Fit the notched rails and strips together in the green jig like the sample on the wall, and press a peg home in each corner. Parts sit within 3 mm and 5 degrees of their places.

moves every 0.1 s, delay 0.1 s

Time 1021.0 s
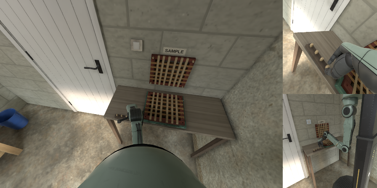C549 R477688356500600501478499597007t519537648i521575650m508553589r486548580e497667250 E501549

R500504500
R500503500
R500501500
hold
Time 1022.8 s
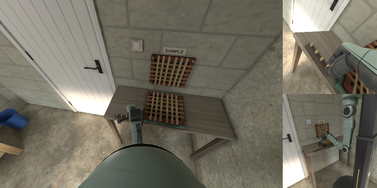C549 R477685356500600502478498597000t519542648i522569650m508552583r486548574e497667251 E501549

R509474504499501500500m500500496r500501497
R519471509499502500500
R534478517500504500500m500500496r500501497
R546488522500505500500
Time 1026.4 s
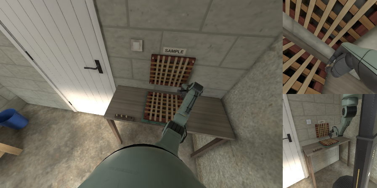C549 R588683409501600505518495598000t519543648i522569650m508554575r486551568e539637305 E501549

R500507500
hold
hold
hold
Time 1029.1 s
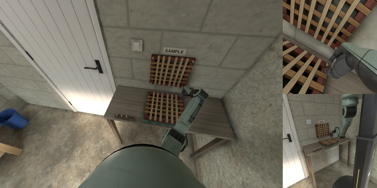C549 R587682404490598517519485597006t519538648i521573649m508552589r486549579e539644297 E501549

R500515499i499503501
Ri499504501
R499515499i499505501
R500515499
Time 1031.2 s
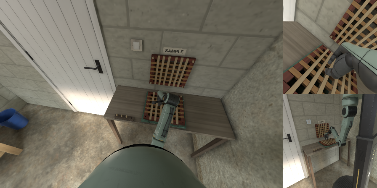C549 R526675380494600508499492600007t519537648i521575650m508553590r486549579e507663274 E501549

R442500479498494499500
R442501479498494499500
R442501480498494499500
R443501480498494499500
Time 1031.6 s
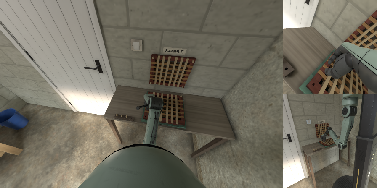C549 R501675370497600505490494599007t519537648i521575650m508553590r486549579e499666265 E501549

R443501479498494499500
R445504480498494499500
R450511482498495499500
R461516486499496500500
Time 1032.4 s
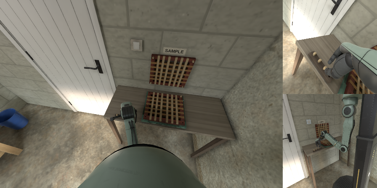C549 R467683358500600501479499598007t519537648i521575650m508553590r486549579e495667255 E501549

hold
hold
R500505500501499500500
R500510500
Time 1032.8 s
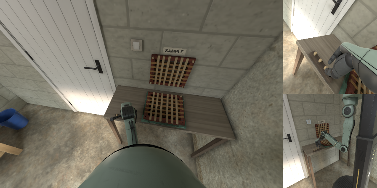C549 R467684358499600502478498598007t519537648i521575650m508553590r486549579e495667254 E501549

R500511500
R500508501
R500507500
R500505500
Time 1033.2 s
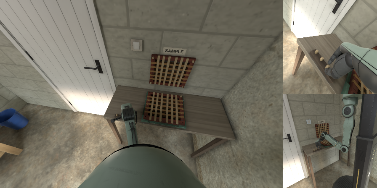C549 R467688358499600502478498597007t519537648i521575650m508553590r486549579e496667252 E501549

hold
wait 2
Rt500502500i500498500
Rt500504500i500497500
Ri500497500
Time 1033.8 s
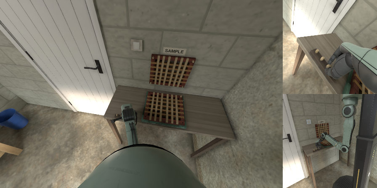C549 R467689358499600502478498597005t519539648i521573650m508553590r486549579e496667252 E501549

Rt500504500i500496500
Rt500503500i500496500
Rt500504500i500498500
Rt501503499i501497499m500500499
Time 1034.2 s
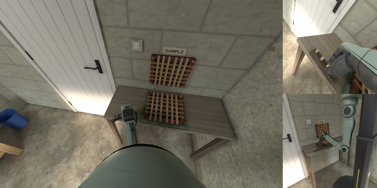C549 R467689358499600502478498597001t519542649i521571650m508553590r486549579e496667252 E501549

Rt501508497i501492497m500499496r500500497
Rt501512496i502488496
Rm500500496r500500496
R500498500i502488496m500500496r500500497
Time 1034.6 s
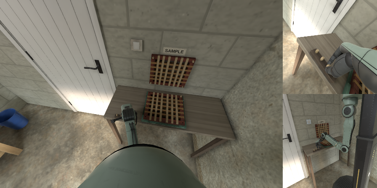C549 R467689358499600502478498597000t519543648i522570650m508552586r486549576e496667252 E501549

R500494500m500500496r500500497
R500487500t502512496m500500496r500500497
R500481500m500500496r500501497
R505476506500501500500
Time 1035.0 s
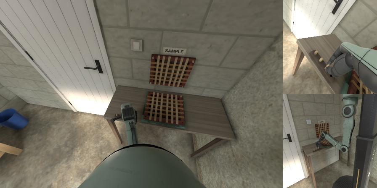C549 R467684358499600502478497597000t519543648i522570650m508553581r486549572e495667254 E501549

R514471518500503500500m500500496r500501497
R524475530499505500500
R532485541499508500500m500501497r500501497
R537494548500509499500
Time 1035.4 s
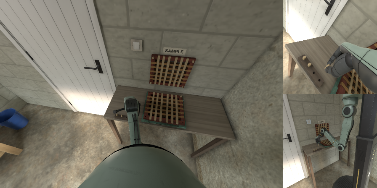C549 R477674370499600502486498599000t519543648i522570650m508553577r486550569e495665269 E501549

R538498549500509499500
R539500549501509500500m500501499r500501499
R539500549501509500500
R539500549501509499500
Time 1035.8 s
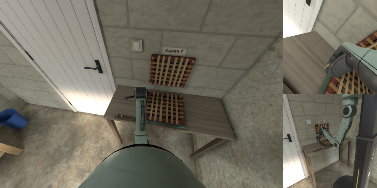C549 R493673392499600501499499600000t519543648i522570650m508554576r486551568e498659286 E501549

R538500549501509499500
R537502547501509499500
R536504546502509499500
R531508539502507499500
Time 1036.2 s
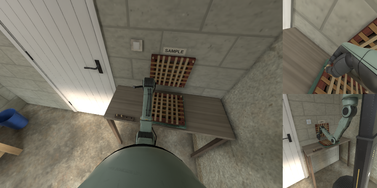C549 R510674413500600501512499599000t519543648i522570650m508554576r486552568e503650303 E501549

R522512527502505500500
R512512516502504500500
R504510507
R500507501501500499500
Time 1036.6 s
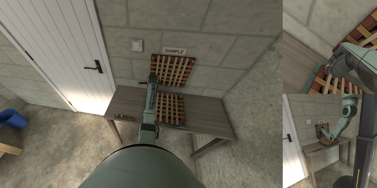C549 R516679421499600502518498598000t519543648i522570650m508554576r486552568e505646308 E501549

hold
hold
hold
R499502499502500499500
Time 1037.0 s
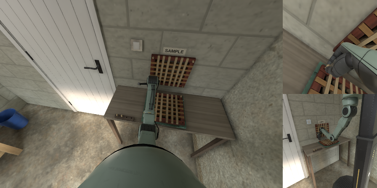C549 R516679421500600502517498598000t519543648i522570650m508554576r486552568e505646307 E501549

R499504499503500499500
R500505500
R500505500
R500506500
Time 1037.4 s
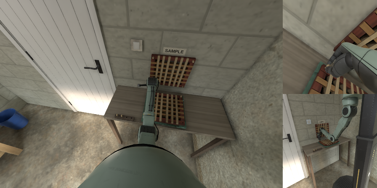C549 R516681421501600505517495598000t519543648i522570650m508554576r486552568e505648305 E501549

R500507500t503511497
R500507500
R500508499
hold
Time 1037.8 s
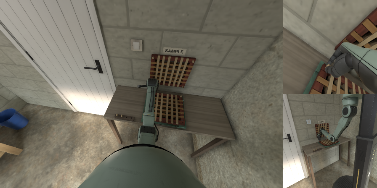C549 R516684421501600505517495598000t520543648i522570650m508554576r486552568e505648305 E501549

R500505500
hold
hold
Rt502509497i501492497
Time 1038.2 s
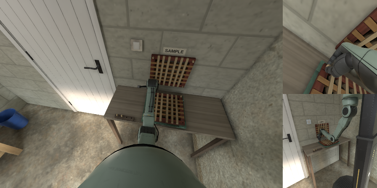C549 R516684421501600505517495598000t520543648i522570650m508554576r486552568e505648305 E501549

Rt500503499i500497499
Rt500499500i500501500
hold
Rt500499500i500501500
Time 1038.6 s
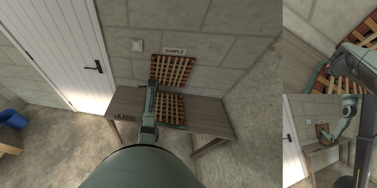C549 R516685421501600505517495598002t519541648i521571650m508554576r486552568e505648305 E501549

Rt500499500i500501500
Rt500498500i499502500
Ri500502500
Rm500500501r500500501
R500496500502500502500t500498500i500501500m500501504r500498505
R501491499504501504500m500498508r500497508
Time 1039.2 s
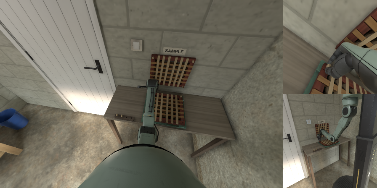C549 R516684421500600506517494598006t519539648i521574650m508554577r486551569e505649304 E501549

R501486499505501504500i499501500m500498510r500497508
R501484497505500505500m500499505r500499506
R499491489504500505500m500501504r500500504
R498500481504500505500m500500503
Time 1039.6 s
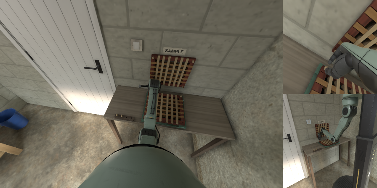C549 R516679419493599513519488598007t519538648i521575650m508553585r486548578e506651300 E501549

R498506486m499500503r500500502
R500509495
R500511500m500500502
R500511500
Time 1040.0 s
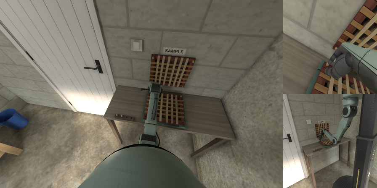C549 R516681416490598516519486597006t519538648i521574649m508553588r486548580e506654295 E501549

R500514498i500502501
R500516498
R499517499
R499515499t500499501i499503501
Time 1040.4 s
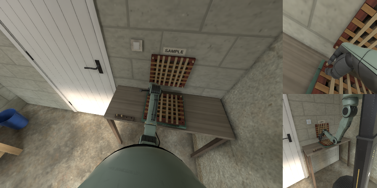C549 R516683416490598518519485597006t519538648i521573650m508553590r486548580e506655295 E501549

hold
Ri499504501
Ri499504501
hold
R500514499i499505502
R500508499
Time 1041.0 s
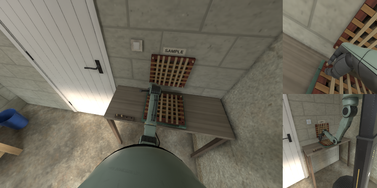C549 R516683416490598518519484597007t519537649i521574650m508553590r486548580e506655295 E501549

R498500498i499505502
R492489493497499500500i499505501
R483479485498497499500
R472480473498494499500i500498499
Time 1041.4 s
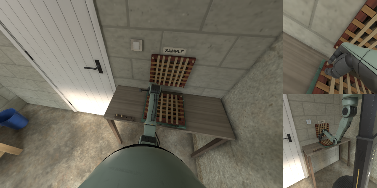C549 R513679412490598515518486597010t519537649i520579651m508553590r486548580e504656292 E501549

R462489464497492498500i501497499
R458497462496492498500
R458500462496492498500
R458500462496491498500i500499500
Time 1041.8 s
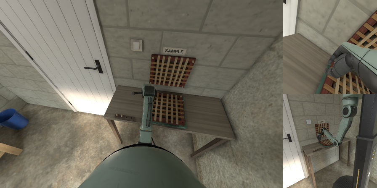C549 R497675398492599511507489599008t519537649i521576650m508553590r486548580e499661283 E501549

R458500461497491498500
R458500461497491497500
R458501461497491497500
R457502461497491498500
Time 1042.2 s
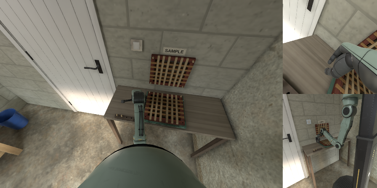C549 R479675381496600507494493600008t519537649i521575650m508553590r486548580e494664271 E501549

R458504462497492498500
R462508465497493498500
R467514470497493498500
R478517479498495499500
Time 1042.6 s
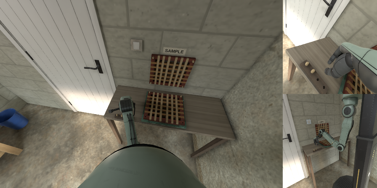C549 R462678364499600503482496598008t519537649i521575650m508553590r486548580e493666262 E501549

R488517489499497500500
R495511495
hold
hold
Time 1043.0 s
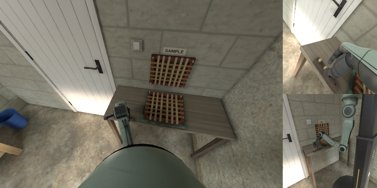C549 R457683360500600502478498598008t519537649i521575650m508553590r486548580e493667258 E501549

hold
R500505500499500500500
R499510500
R499511500
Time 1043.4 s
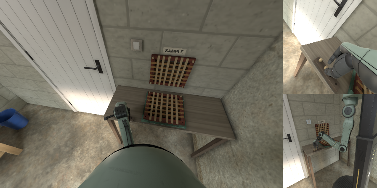C549 R457685360499600501478499598008t519537649i521575650m508553590r486548580e493667258 E501549

R500509500
R500506500
R500505500
hold
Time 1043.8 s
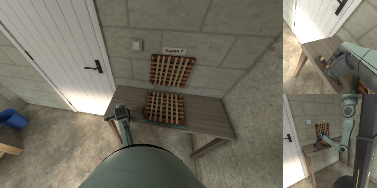C549 R457689360499600501478499598008t519537649i521575650m508553590r486548580e494667256 E501549

hold
hold
Rt500505500i500495500
Rt500507500i500494500
Ri501494500
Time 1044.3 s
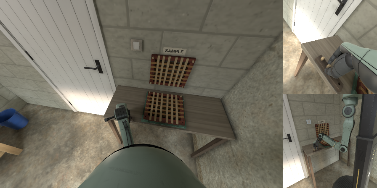C549 R457689360499600501478499598003t519540649i521572651m508553590r486548580e494667256 E501549

Rt501506500i501493500
Rt501504498i501495498m500500499
Rt501509496i501490496m500500497r500500497
Rt501514494i502486494m500499496
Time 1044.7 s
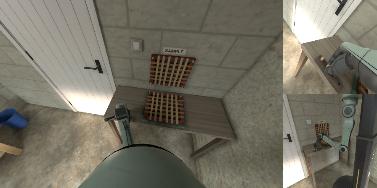C549 R457689360499600501478499598000t519542649i521569650m508553589r486548579e494667256 E501549

Rm500500496r500500496
R500498500t502514496m500500496r500500496
R500494499m500500496
R500487500m500500496r500500497
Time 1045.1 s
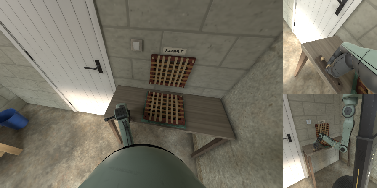C549 R457688359499600501478499598000t519543648i522569650m508553584r486549574e494667256 E501549

R500481500m500500496r500501497
R508475499500501500500
R521471497500502500500m500500496r500501497
R537475495500503500500
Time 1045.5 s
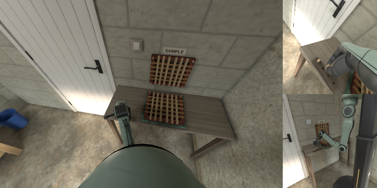C549 R461677359499600502480498598000t519543648i522569650m508553579r486550571e493667260 E501549

R552486494499505500500m500501497r500501497
R560494493499506500500
R561498492499506499500
R561501491499506499500t503514496m500500499r500501499
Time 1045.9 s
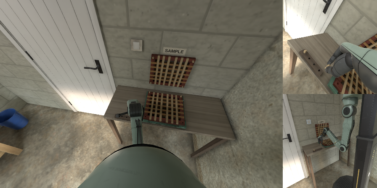C549 R485673356499600501488499599000t519543648i522569650m508554577r486551568e497667256 E501549

R562501492500506499500
R562501492500506499500
R562500492500506499500
R562500492499506499500
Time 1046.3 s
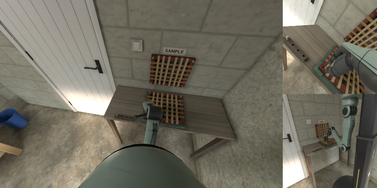C549 R512673353499600502496498600000t519543648i522569650m508554576r486551567e500667255 E501549

R562501492499506499500
R562501493500506499500
R562500493500507499500
R562501492499507499500
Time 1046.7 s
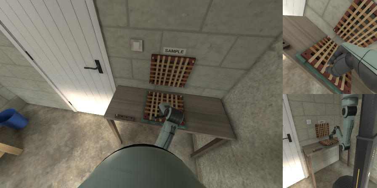C549 R539673349499600502505498600000t519543648i522569650m508554576r486551567e506666259 E501549

R562501492499506499500
R561502492500506499500
R559505492500506499500
R548508494499505499500
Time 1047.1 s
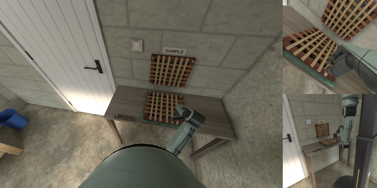C549 R566674346499600502514498599000t519543648i522569650m508554576r486551567e516664264 E501549

R534511496
R520512498500502498500
R508510499
R501506500
